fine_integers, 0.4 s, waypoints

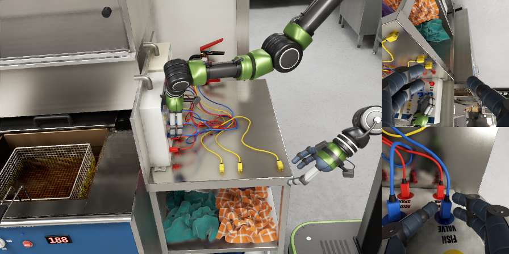R 698 -39 119, 10 18 -98, -20 97 15, 20, tips 0 -19 146, 12 18 147, -12 18 147. L 344 206 140, 62 -29 -73, 42 91 0, 60, tips 0 39 145, 12 -38 147, -12 -38 147. Base. Camera 557 952 878, 7 -80 -60, -100 -2 -9
69795,-3892,11882,-2958,29953,2519,2000,0,-1922,14591,1152,1788,14701,-1152,1787,14662,34380,20618,14021,5145,23384,-2032,6016,0,3932,14542,1152,-3800,14689,-1152,-3787,14668,0,0,0

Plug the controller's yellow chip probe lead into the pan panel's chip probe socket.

64236,-2141,15081,-8198,29022,2514,1992,0,-1886,14515,1151,1723,14679,-1152,1892,14691,34308,20620,14042,5149,23366,-2013,6046,0,4015,14563,1151,-3820,14690,-1152,-3879,14661,-32,-2,-5
